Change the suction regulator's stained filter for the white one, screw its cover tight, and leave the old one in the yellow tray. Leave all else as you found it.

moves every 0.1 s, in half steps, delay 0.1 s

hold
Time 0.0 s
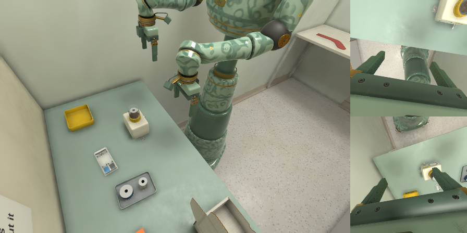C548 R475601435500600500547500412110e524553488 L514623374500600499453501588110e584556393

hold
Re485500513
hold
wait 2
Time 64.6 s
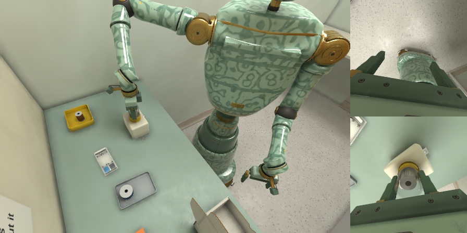C548 R458655389501600499491501600050e452556447 L611712330501600499403501524110e644647394

R502500501503610499500
R502500501503610499500
R502500501503608499500
R502500501503608499500
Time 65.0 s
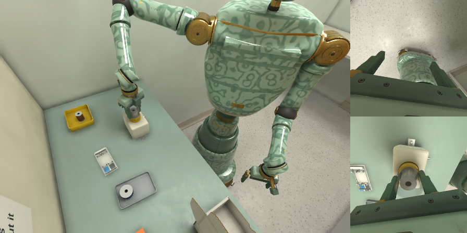C548 R458655389500600498568501573050e452555446 L611712330501600499403501524110e644647394

R502500501503610499500e499506497
R500500500503610499500
R500500500503608499500
R500500500503610499500
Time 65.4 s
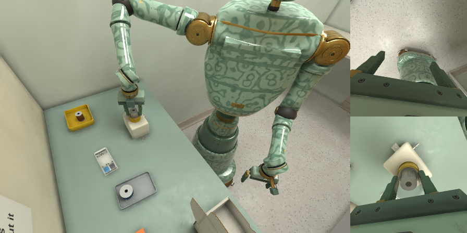C548 R458655389499600499600501499050e452554445 L611712330501600499403501524110e644647394

R500500500501610498500
R500500500501610498500
R500500500501610498500
R500500500501610498500
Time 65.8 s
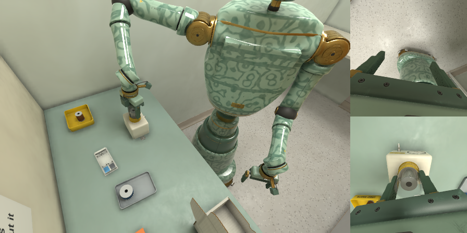C548 R458655389499600499566500425050e453553444 L611712330501600499403501524110e644647394

R500500500501610498500
R500500500501608498500e500498496
R500500500501608498500
R500500500500602500500
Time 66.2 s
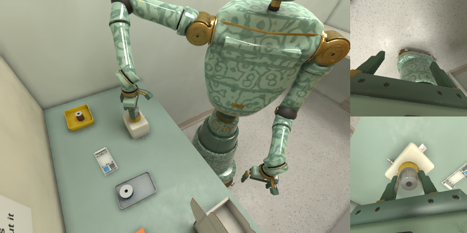C548 R458655389499600500489500401050e453552442 L611712330501600499403501524110e644647394

R500498500500564500500
hold
hold
R500498500500500500500
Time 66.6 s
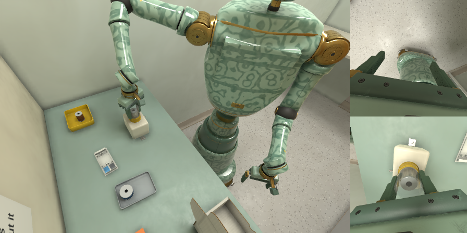C548 R458655389499600500443500418050e453551441 L611712330501600500403501524110e644647394

hold
R500498500500500500513
hold
hold
hold
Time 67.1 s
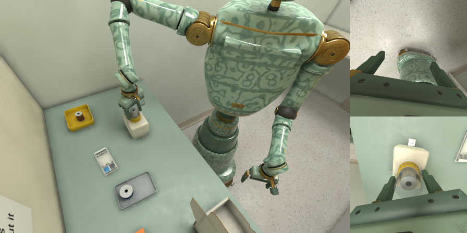C548 R458655389499600500443500418063e453551441 L611712330501600499403501524110e644647394

R502500501501492498500
R502500501501454498500
R500500500498412499500
R500500500498394499500
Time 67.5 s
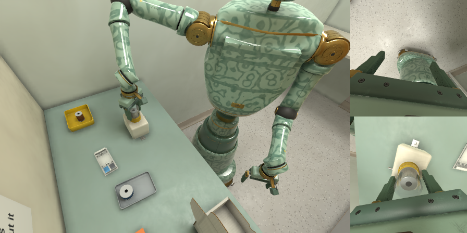C548 R459655389500600501465501406063e453552442 L611712330501600500403501524110e644647394

R500498500500392500500
R499500502500392500500
R502500501500390500500
R502500501500390500500
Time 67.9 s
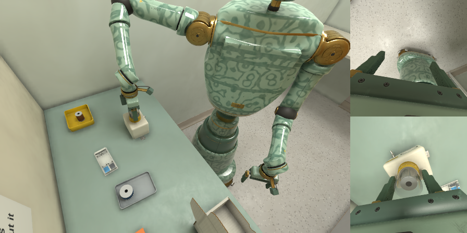C548 R458655389499600500546500411063e452553443 L611712330501600500403501524110e644647394

R500498500500390500500
R500498500500392500500
R500500500501392498500
R500500500501390498500
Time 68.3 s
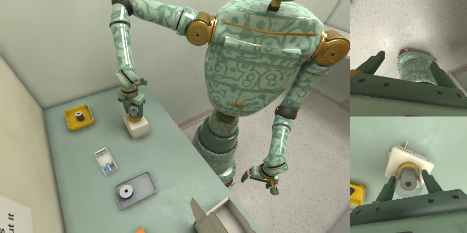C548 R459655389499600500597501474063e452554444 L611712330501600500403501524110e644647394

R502500501498390499500
R502498501498390499500
R500498500500392500500
R499500502500392500500
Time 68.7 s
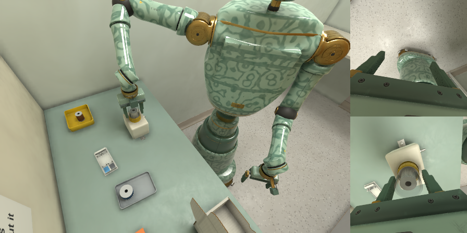C548 R459655389500600499584500555063e452555445 L611712330501600499403501524110e644647394

R499500502500390500500
R500498500500390500500
R502498501498390499500
R500500500498392499500
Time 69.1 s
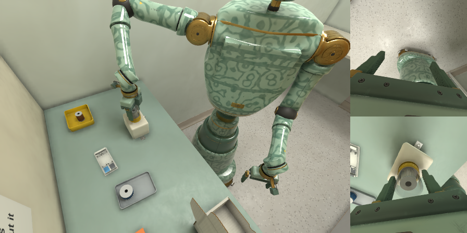C548 R458655389500600500515500599063e452556446 L611712330501600499403501524110e644647394

R500500500500392500500
R500500500500390500500
R502498501498390499500
R502498501498392499500
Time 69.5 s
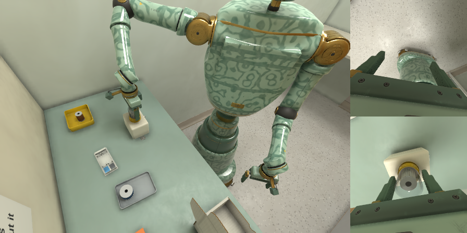C548 R458655389500600500437500578063e452557447 L611712330501600500403501524110e644647394

R500500500500390500500
R500500500500390500500
R500498500500398500500
R500498500500438500500
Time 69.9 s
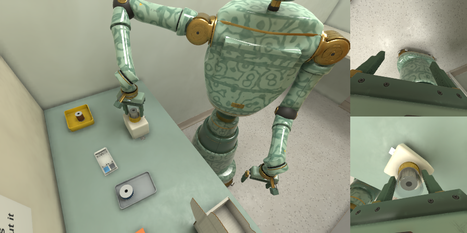C548 R458655389500600500400500506063e452558447 L611712330501600500403501524110e644647394

R500500500500480500500
hold
hold
R502498501500500500460
R502498501500500500460
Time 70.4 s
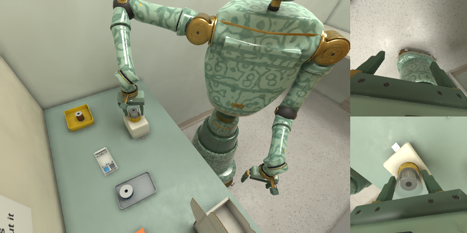C548 R458655389500600501401500487063e452559447 L611712330501600500403501524110e644647394

R500500500500500500460
R502500501500500500490
R502500501500508500490
R502500501500546500490
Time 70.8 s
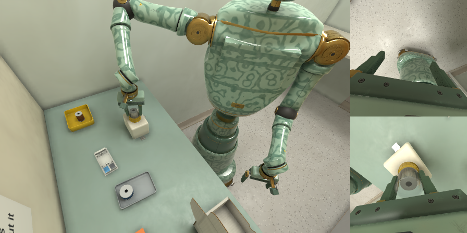C548 R458655389500600501401500487050e452558447 L611712330501600499403501524110e644647394

R502500501500588500500e500502500
R502500501500606500500
R502500501500610500500
R502500501500610500500
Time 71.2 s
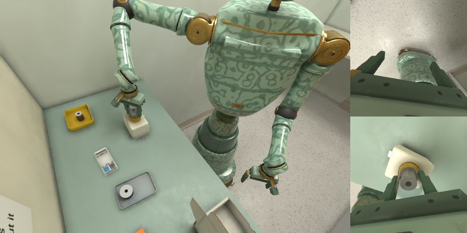C548 R458655389500600500409500541050e452558447 L611712330501600500403501524110e644647394

R502500501500610500500
R502500501502610501500
R502500501502610501500
R502500501502610501500
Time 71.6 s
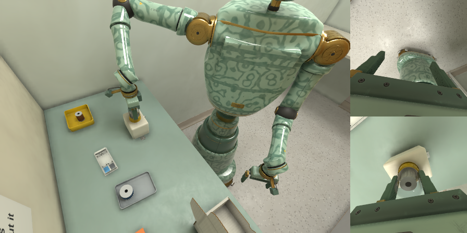C548 R458655389501600499470501595050e452557447 L611712330501600499403501524110e644647394

R502500501502610501500
R502500501502610501500e500504500
R503500499502610501500
R503500499502610501500
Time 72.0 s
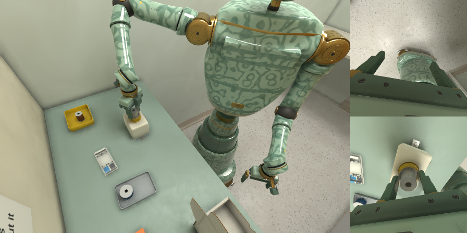C548 R458655389500600499551501586050e452556446 L611712330501600499403501524110e644648394

R503500499503608499500
R503500499503608499500
R501500498503610499500
R501500498503610499500
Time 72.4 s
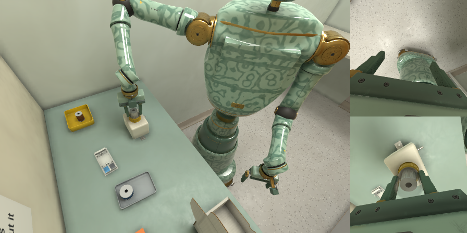C548 R458655389499600498598501520050e452555446 L611712330501600499403501524110e644648394

R501500498503610499500
R501500498503610499500
R501500498503610499500
R500500500501610498500
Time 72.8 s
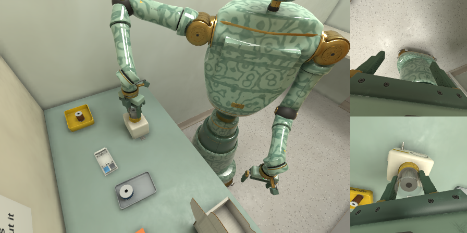C548 R458655389499600499580501440050e452554444 L611712330501600499403501524110e644648394

R500500500501606498500e499502497
R500500500501596498500
R500500500501586498500
R500500500501570498500
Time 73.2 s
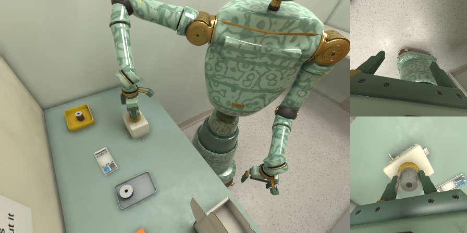C548 R459656389499600500514500401050e452554443 L611712330501600500403501524110e644647394

R500500500501552498500
R500500500500534500500
R498500499502516501500
hold
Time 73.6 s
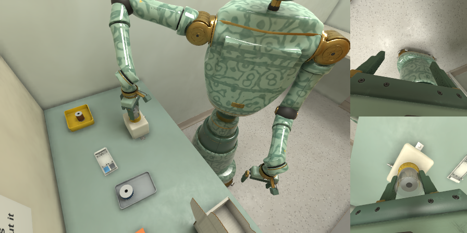C548 R459656389500600499478499402050e452553443 L611712330501600499403501524110e644647394

hold
R499500502502506501513
hold
hold
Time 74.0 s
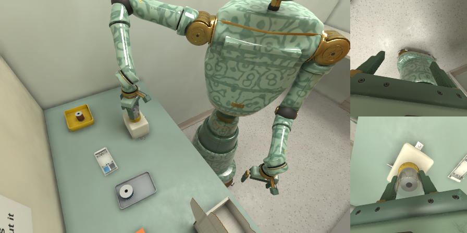C548 R459656389500600500477500403061e452553443 L611712330501600499403501524110e644647394

R500498500
R500494500
R500480500
R502460501500500500540
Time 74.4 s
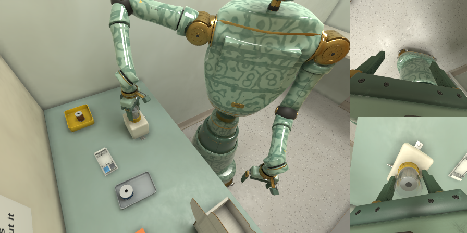C548 R458655389499600500475500403063e452553443 L611712330501600499403501524110e644647394

R500436500500500500540
R500420500500500500529
R502416501
R501422503
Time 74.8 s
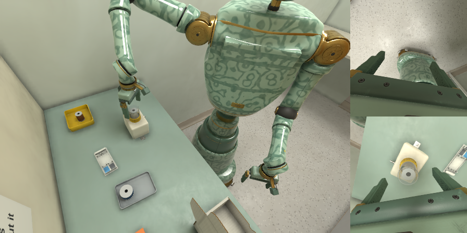C548 R458642389499600500475500403110e456540443 L611712330501600500403501524110e644647394

R500440500
R500460500
R500480500
R500494500
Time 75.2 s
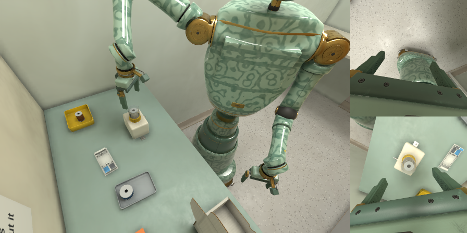C548 R459629389499600500475500403110e462530446 L611712330501600500403501524110e644647394

hold
hold
hold
hold
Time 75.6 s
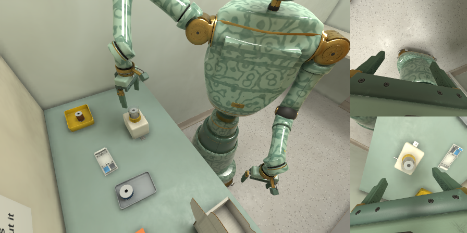C548 R458628389499600500474500403110e462530446 L611712330501600499403501524110e644647394

hold
hold
hold
hold
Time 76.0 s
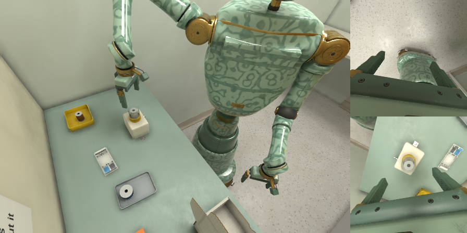C548 R458628389499600500475500403110e462530446 L611712330501600499403501524110e644647394

done
